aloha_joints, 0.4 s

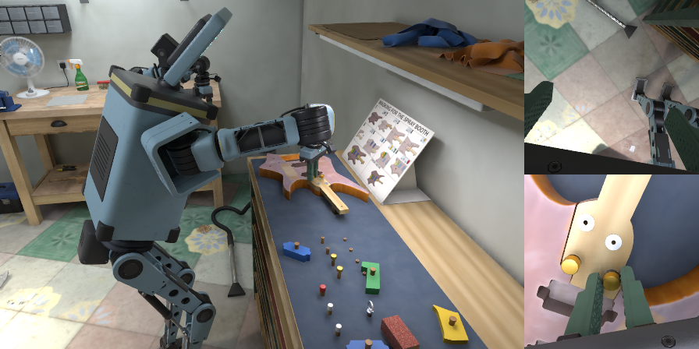R joints 129 32 -117 93 102 -71 123, 536 -185 74, 1 -1 -100, -93 -37 0, 19. L joints 133 83 -94 121 -80 102 -142, 374 415 190, 1 0 -100, -2 -100 0, 110. Torso joints 433. Base. Camera -233 -1136 711, 45 77 -46, 86 -51 -2
[2.326, 1.455, -1.638, 2.114, -1.400, 1.775, -2.483, 1.00, 2.260, 0.564, -2.047, 1.622, 1.788, -1.242, 2.155, 0.17, 0.433, 0.000, 0.000, 0.000]

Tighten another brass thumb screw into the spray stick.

[2.326, 1.456, -1.638, 2.114, -1.400, 1.775, -2.484, 1.00, 2.212, 0.583, -1.976, 1.624, 1.743, -1.289, 1.227, 0.17, 0.433, 0.000, 0.000, 0.000]
